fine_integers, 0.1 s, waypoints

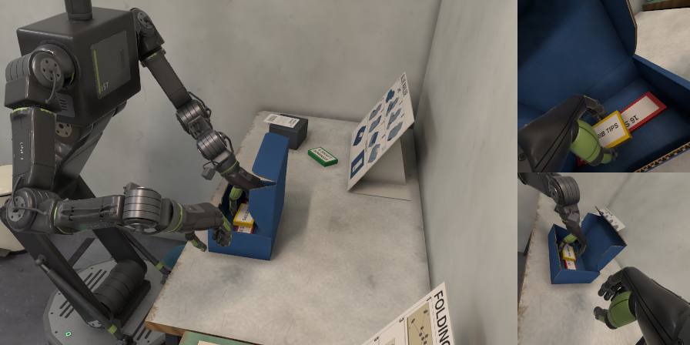R 508 -314 920, 17 22 -96, 53 81 27, 20, tips 15 29 124, 21 64 125, 4 64 126, -12 65 121, -28 67 109. L 511 -48 810, 2 -1 -100, -99 -12 -2, 51, tips 14 -8 124, 24 -73 126, 6 -74 125, -10 -43 55, -22 -42 51. Base. Camera 849 -1096 1614, -25 82 -52, 95 31 4
50843,-31413,91975,8633,28916,3906,1966,1518,2948,12448,2103,6432,12548,386,6396,12580,-1241,6484,12145,-2773,6670,10921,51092,-4753,81027,-23470,20838,-345,5055,1447,-778,12435,2373,-7307,12550,635,-7360,12521,-982,-4335,5546,-2180,-4165,5071,0,0,0

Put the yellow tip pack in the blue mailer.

50823,-31397,91984,8644,28903,3843,1943,1532,2936,12453,2100,6469,12551,383,6459,12520,-1243,6478,12148,-2779,6687,10917,51133,-4707,81307,-23463,20840,-353,5627,1447,-378,12435,2373,-7707,12550,635,-7760,12521,-997,-4278,5561,-2126,-4123,5110,3,-46,-4
